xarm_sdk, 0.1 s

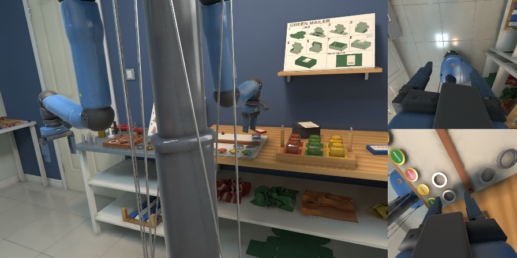R 335 -498 913, 9 8 -99, 42 -91 -4, 56. L 345 375 945, 0 0 -100, 52 -86 0, 94. Base. Camera -803 215 1284, 91 -33 -26, -36 -93 -7
right.set_servo_cartesian([335.4, -498.3, 912.6, -177.9, -6.7, 24.6])
right.set_gripper_position(504)
left.set_servo_cartesian([345.5, 374.9, 945.5, -180.0, 0.0, 31.0])
left.set_gripper_position(850)
base.move(0.0, 0.0, 0.0)

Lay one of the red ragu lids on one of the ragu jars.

right.set_servo_cartesian([336.1, -449.8, 896.3, -178.1, -4.9, 21.1])
left.set_servo_cartesian([345.2, 375.3, 945.4, -180.1, 0.0, 31.0])
